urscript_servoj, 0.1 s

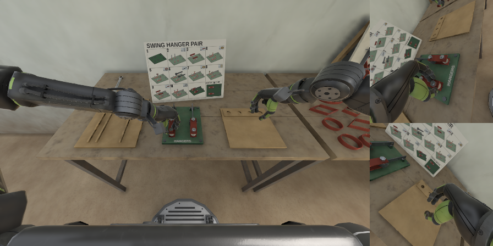R joints 122 77 -113 124 79 -62 36, 435 -287 119, -1 -1 -100, 97 25 -1, 24, tips 15 27 124, 24 66 125, 6 66 125, -10 40 66, -21 39 59. L joints 114 41 -120 127 64 -40 55, 409 58 54, 2 -2 -100, -70 71 -3, 23, tips 15 -28 124, 24 -66 125, 7 -66 125, -10 -41 66, -22 -39 59. Torso joints 329. Base. Head 0 50. Camera 98 -1 463, 64 0 -77, 0 -100 0
servoj([2.1220, 1.3395, -1.9655, 2.1678, 1.3841, -1.0889, 0.6344]) # right
rq_move(190) # right
set_thumb([0.015, 0.027, 0.124]) # right
set_index([0.024, 0.066, 0.125]) # right
set_middle([0.006, 0.066, 0.125]) # right
set_ring([-0.010, 0.040, 0.066]) # right
set_little([-0.021, 0.039, 0.059]) # right
servoj([1.9914, 0.7121, -2.0910, 2.2116, 1.1128, -0.7028, 0.9516]) # left
rq_move(195) # left
set_thumb([0.015, -0.028, 0.124]) # left
set_index([0.024, -0.066, 0.125]) # left
set_middle([0.007, -0.066, 0.125]) # left
set_ring([-0.010, -0.041, 0.066]) # left
set_little([-0.022, -0.039, 0.059]) # left
set_torso([0.329])
set_base([0.000, 0.000, 0.0000])
set_head([-0.0008, 0.8708])

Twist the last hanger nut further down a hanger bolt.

servoj([2.1230, 1.3400, -1.9647, 2.1671, 1.3857, -1.0899, 0.6329]) # right
rq_move(191) # right
set_middle([0.007, 0.067, 0.125]) # right
set_ring([-0.010, 0.041, 0.066]) # right
set_little([-0.022, 0.039, 0.059]) # right
servoj([1.9137, 0.6373, -1.9790, 2.2797, 0.9281, -1.0634, 1.4673]) # left
rq_move(194) # left
set_thumb([0.015, -0.029, 0.124]) # left
set_middle([0.007, -0.065, 0.125]) # left
set_ring([-0.010, -0.041, 0.065]) # left
set_little([-0.021, -0.039, 0.058]) # left
set_base([0.000, 0.000, -0.0005])
